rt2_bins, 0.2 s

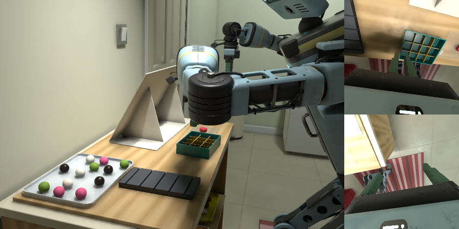R 401 -459 215, -1 -1 -100, 0 -100 1, 110. L 444 126 135, 0 0 -100, -14 -99 0, 16. Base. Camera 261 1066 423, 26 -93 -27, -96 -27 2

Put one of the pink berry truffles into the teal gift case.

0 128 128 128 128 128 128 0 129 140 135 128 128 128 218 128 128 128
